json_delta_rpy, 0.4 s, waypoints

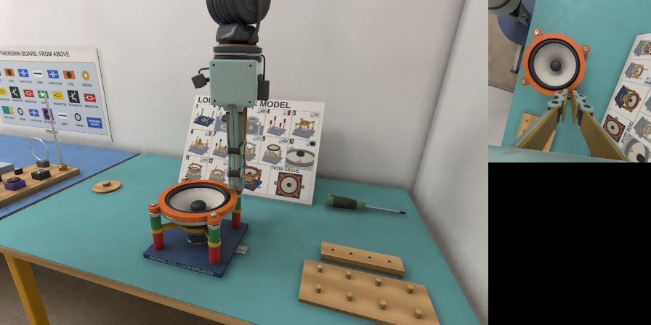R 593 -397 137, 0 0 -100, 99 17 0, 9. Camera 96 -565 375, 89 27 -36, 30 -95 2

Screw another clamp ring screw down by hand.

{"arm": {"position": {"x": -0.1, "y": 0.1, "z": -1.2}, "rotation": {"roll": 0.0, "pitch": 0.0, "yaw": -27.1}, "grip": 0.04}}
